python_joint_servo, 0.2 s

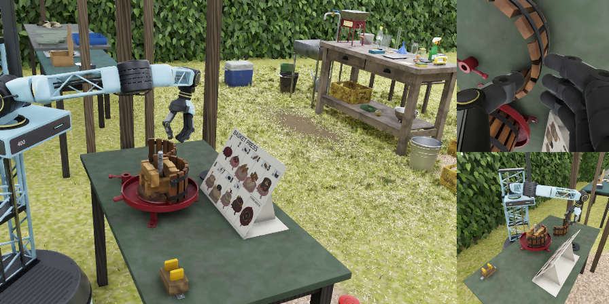R joints -12 77 76 84 112 -93 -131, 515 522 161, -10 -28 -96, 70 66 -27, 23, tips 0 -24 176, 30 23 178, 0 23 178, -30 23 178. Torso joints 533. Base. Camera 1347 -1261 909, -28 88 -38, 94 33 6
arm.servo_j([-0.213, 1.344, 1.322, 1.474, 1.948, -1.626, -2.294])
arm.gripper.move(0.023)
arm.move_thumb(0.000, -0.024, 0.176)
arm.move_index(0.030, 0.023, 0.178)
arm.move_middle(0.000, 0.023, 0.178)
arm.move_ring(-0.030, 0.023, 0.178)
torso.move(0.533)
base.move(0.000, 0.000, 0.000)

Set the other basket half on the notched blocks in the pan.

arm.servo_j([-0.226, 1.344, 1.322, 1.488, 1.930, -1.628, -2.348])
arm.gripper.move(0.032)
arm.move_thumb(0.000, -0.028, 0.175)
arm.move_index(0.030, 0.026, 0.178)
arm.move_middle(0.000, 0.026, 0.178)
arm.move_ring(-0.030, 0.027, 0.178)
